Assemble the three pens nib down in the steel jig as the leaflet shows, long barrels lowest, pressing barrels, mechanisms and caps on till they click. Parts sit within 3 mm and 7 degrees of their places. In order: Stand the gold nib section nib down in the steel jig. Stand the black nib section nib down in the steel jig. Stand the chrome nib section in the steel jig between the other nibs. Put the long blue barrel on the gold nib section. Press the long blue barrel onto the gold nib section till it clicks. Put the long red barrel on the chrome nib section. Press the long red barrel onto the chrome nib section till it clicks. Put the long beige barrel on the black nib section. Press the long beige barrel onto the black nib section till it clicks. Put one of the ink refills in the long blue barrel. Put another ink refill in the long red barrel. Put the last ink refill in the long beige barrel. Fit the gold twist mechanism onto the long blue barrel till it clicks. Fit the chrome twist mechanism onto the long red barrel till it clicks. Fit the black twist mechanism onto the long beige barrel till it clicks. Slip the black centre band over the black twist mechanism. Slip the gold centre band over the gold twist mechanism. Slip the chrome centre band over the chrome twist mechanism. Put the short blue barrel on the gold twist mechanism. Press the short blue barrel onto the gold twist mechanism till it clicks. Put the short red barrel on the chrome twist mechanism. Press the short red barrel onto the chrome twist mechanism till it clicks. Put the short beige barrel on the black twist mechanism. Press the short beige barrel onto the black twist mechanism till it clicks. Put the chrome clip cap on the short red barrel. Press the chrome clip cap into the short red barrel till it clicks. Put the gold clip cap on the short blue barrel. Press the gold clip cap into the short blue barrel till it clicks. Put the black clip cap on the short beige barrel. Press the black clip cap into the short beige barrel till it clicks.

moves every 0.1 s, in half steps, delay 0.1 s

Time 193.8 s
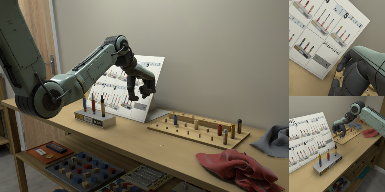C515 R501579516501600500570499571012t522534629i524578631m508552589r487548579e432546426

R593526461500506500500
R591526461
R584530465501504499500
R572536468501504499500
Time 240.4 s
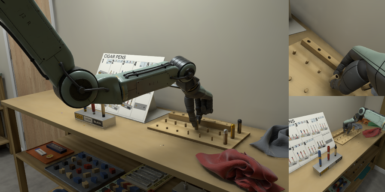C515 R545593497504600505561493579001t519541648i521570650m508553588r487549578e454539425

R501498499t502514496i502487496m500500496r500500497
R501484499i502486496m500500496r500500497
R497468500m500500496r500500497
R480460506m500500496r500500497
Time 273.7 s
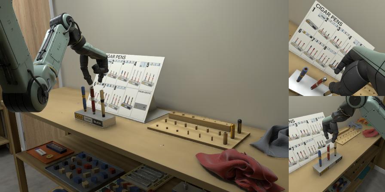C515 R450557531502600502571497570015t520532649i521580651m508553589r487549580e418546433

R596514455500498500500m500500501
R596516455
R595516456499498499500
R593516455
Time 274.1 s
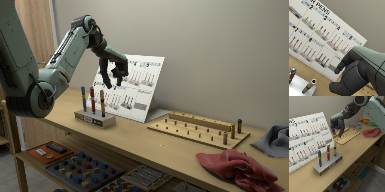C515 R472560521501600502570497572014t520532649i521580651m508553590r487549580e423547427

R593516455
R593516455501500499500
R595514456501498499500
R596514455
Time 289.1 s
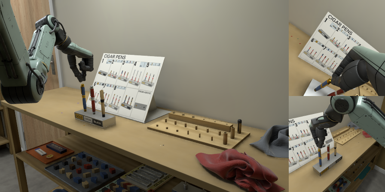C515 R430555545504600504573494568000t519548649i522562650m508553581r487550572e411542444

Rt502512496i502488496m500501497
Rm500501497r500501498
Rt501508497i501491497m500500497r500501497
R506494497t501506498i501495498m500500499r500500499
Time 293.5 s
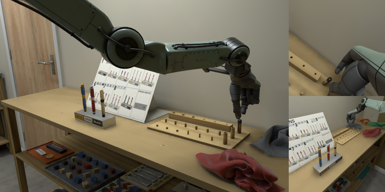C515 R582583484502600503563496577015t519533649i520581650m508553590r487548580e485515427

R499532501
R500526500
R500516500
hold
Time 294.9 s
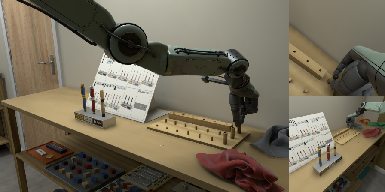C515 R582590485502600503562496578004t519539649i521573650m508553590r487548580e487513428

Rt500505498i501492498m500499496r500501497
Rt501507498i502489497r500500496
R500498500t501507498i502491497m500500496
R500484500t501508498i501491497m500500496r500500497
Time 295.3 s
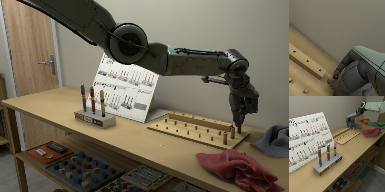C515 R582590485502600503562496578003t519540648i521571650m508552586r487548576e487513428

R499468499m500500496r500500497
R499458499i501492498m500500496r500500497
R494458500m500500496r500501497
R476462510m500500496r500501497
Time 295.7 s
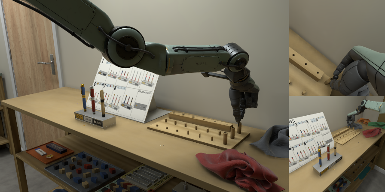C515 R582583484503600503563496578003t519539649i521571650m508552581r487548573e484516427

R453470515
R433476521500502500500m500501497r500501497
R419478524500504500500
R409482528
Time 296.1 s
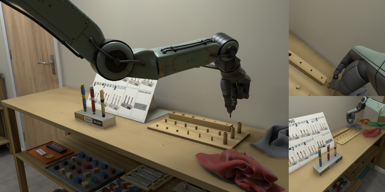C515 R570576488503600503563495577003t519539649i522571650m508553577r487550569e472528427

R405482529500502503500m500501499r500502499
R402484529500504503500
R401482531
R401482534499502501500
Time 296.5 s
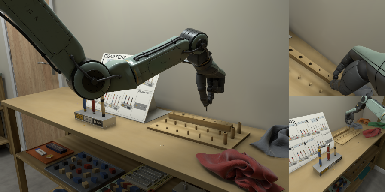C515 R549572494503600503566495575004t519539649i522571650m508554576r487552568e456538426

R402482532499502501500
R401482531500502503500
R401482531500504503500
R401482531
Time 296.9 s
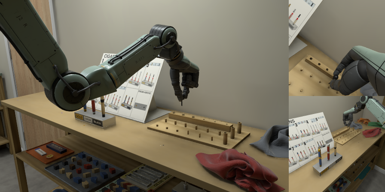C515 R525567502503600503568495573004t519539649i522571650m508554576r487552568e443543425

R401482531499502501500
R401482531499502501500
R402480532500502503500
R402482532500502503500
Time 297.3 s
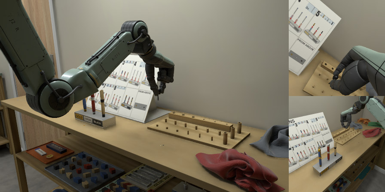C515 R506563508504600503569495572004t519539649i522571650m508554576r487552568e433546425

R402482532499504501500
R401482531t502509498
R401480531500502503500
R402480529500502503500
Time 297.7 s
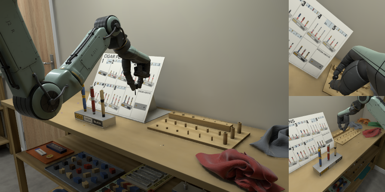C515 R484558514504600503571496570004t520539649i521571650m508554576r487552568e426547425

R404480531499502501500
R405482529499502501500
R411484529500504503500
R426492522
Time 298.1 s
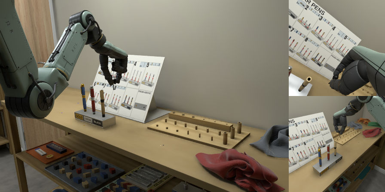C515 R463554521503600502573496568004t520540649i521571650m508554576r487552568e420547429

R452504514
R476510507500500500500
R492506503
hold
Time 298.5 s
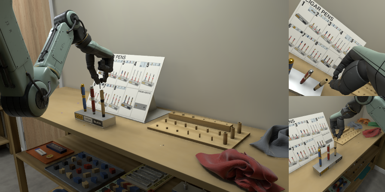C515 R453555524503600502574496568004t520540649i521571650m508554576r487552568e418547429

hold
R499502504499494501500
R497506508497490503500
R499512507497492500500
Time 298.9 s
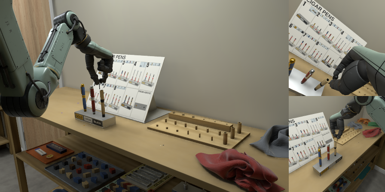C515 R453555524502600502571497570004t520540649i521571650m508554576r487552568e418547430

R499518504499494499500
R497520503
R500520500
R500522500
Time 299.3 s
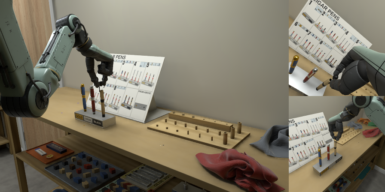C515 R453559525503600501569498572004t520540649i521571650m508554576r487552568e418547428

R501520501
R501516501
R501512501
R500506503
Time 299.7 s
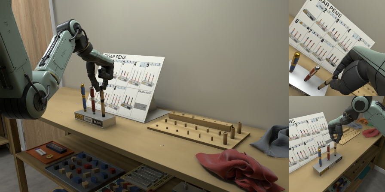C515 R453564526503600501569498572004t520540649i521571650m508554576r487552568e418548426

R500502503
hold
hold
R501502493
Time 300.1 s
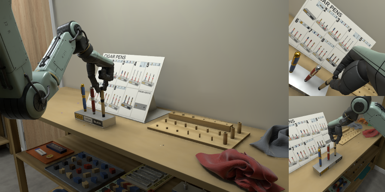C515 R453564526503600501569498572004t520540649i521571650m508554576r487552568e418548427

R501502487
R500502489
hold
hold
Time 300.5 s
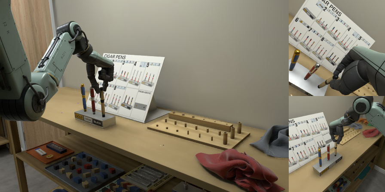C515 R453564524503600501569497572004t520540649i521571650m508554576r487552568e417548425

hold
Rt501504499i501496499
Rt500501500i500499500
Rt500499500i500501500
hold
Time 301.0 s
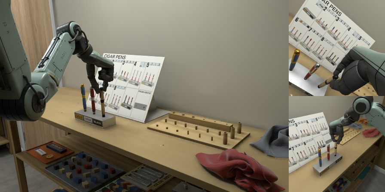C515 R453564524503600501569498572005t520538649i522572650m508554576r487552568e417548425

Rt500499500i500501500
Rt500499500i499501500
Rt500495500i499506500m500500501r500500501
Rm500501504r500498505
Rt500497500m500498508r500497508
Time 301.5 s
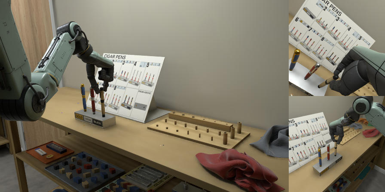C515 R453564524503600501569498572012t520534649i521577650m509554577r487551569e417548425

Rm499498509r500497508
Rm499499507r500499506
Rm500501504r500500504
R500494500m500500503
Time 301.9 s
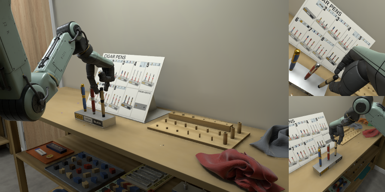C515 R453564524503600501569498572013t520533649i521579650m508553586r487549578e417548425

R500484500r500500501
R500476500m500500502
R500470500
R500472500m500500501
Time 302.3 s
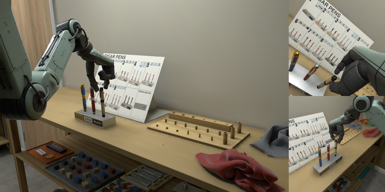C515 R453559524503600501569497572013t520533649i521579650m508553589r487549579e418548427

R500476500
R500484500
hold
hold
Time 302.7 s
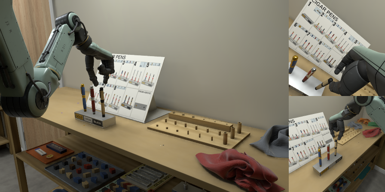C515 R453556524503600501569498572013t520533649i521579650m508552589r487549579e418547429

R500500500
hold
Rt500504500i500496500
Rt500506500i500494500
Rt500506500i501494500
Rt500505500i501494500
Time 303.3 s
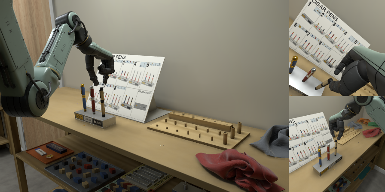C515 R453556524503600501569498572007t520538649i521575651m508552589r487549579e418547429

Rt500505500i501494500
Rt500505500i501494500
Rt500505500i501494500
Rt499505500i500494500
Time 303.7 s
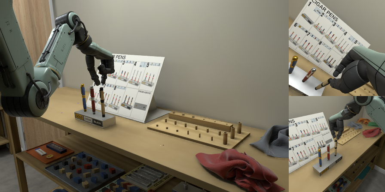C515 R453556524503600501569498572000t520544649i522568651m508552589r487549579e418547429

Rt499505500
Rt500502499i500497499
R500504500t501506498i501493498m500500499r500500499
R501512499504500499500t501511496i502489496m500500496r500500496
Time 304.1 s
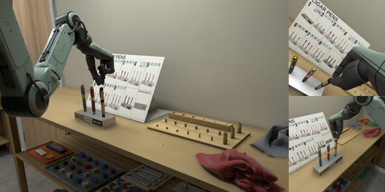C515 R453556524503600501569498572000t519547649i522563650m508552589r487549579e418547429

R501516499t501505499i501495499
R501514499503500500500m500500496r500500496
R500512500m500500496r500501497
R499514501t500504499
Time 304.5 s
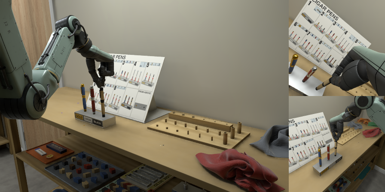C515 R453559524503600503569496572000t519548649i523563651m508553585r487549575e418548426

R499516501t501506498i501493498
R500520500t501510496i502489496m500500498r500500499
R500520497t501510497i501490497m500500497r500500498
R500520497t501511497i501490497r500501497
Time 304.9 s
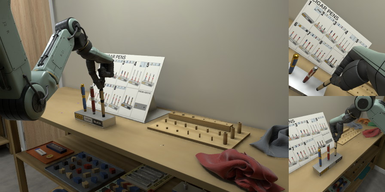C515 R453560524503600504569495572000t519548649i523562650m508553581r487550572e417548425

Rt501512496i501489496m500501497
Rt502511497i502490497r500501497
R500518500t502513496i502489496r500500499
R500512500t501509498i501493498m500500501
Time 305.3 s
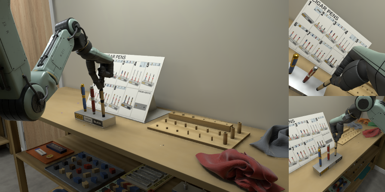C515 R453560525503600504569494572000t519547649i523561650m508554578r487551569e418548425

R501506499t501508498i501494498m500499503r500499503
R501500499t501510497i501492497m500499502r500499502
R500494500r500500501
R500486500t502511496i502489496m500500499
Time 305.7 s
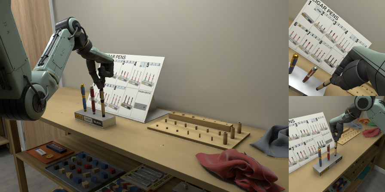C515 R453559524503600503569495572000t519549649i522563650m508553580r487550571e418548426

R503480497t502512496i502488496m500501498r500501498
R506478494t502512496i502487496m500501497
R507482496t502512496m500501497r500501498
R506492497t502509497i502490497
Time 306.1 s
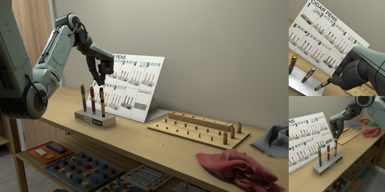C515 R454555524503600503569495572000t519549649i522562650m508554578r487551569e418547428

Rt501504499i500498499m500499502r500499502
Rt501505499i500497499m500499506r500498505
Rt501510497i501491497m500499503r500499502
R499490499t501507498i501494498m500500502r500500501
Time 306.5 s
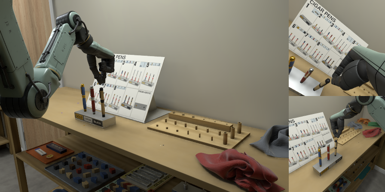C515 R454555523503600503569496572000t519548649i522563651m508553581r487550572e419547428

R499474496t501492500i499509501m500500503r500499503
R497456492501498499500t501478501i498523501m500500507r500499506
R496440487501496499500t501474500i498524501m500500507r500499507
R497444489t500480500i498519500m500500503
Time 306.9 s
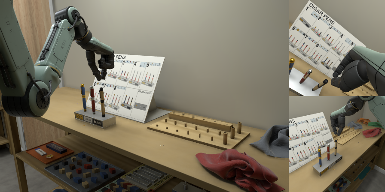C515 R454548522504600504568494573010t519536649i521577652m508553586r487549576e419546431

R499470493t500490499i499510499m500500502
R499492496m500500502
hold
hold
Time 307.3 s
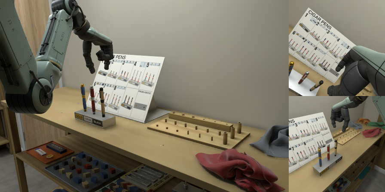C515 R454542521504600504568494573031t519521649i520591651m508553589r487549580e420546433

hold
R500500500500498500500i500499499
hold
hold
Rt500501500
